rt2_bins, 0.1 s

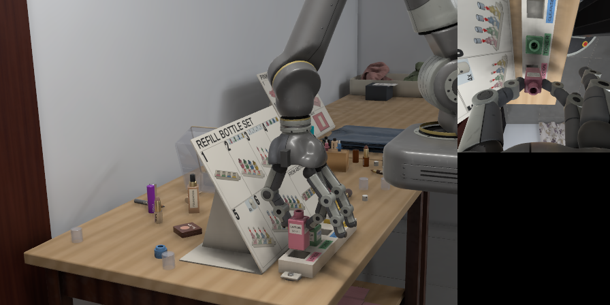R 301 241 107, -3 0 -100, -100 -1 3, 27, tips 0 -27 175, 30 95 176, 0 23 177, -30 94 177. Base. Camera -165 1381 543, 46 -85 -24, -88 -47 -3

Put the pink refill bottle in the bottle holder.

0 128 128 127 128 128 128 235 128 128 128 128 128 128 128 128 128 128 128 128 128 128 128
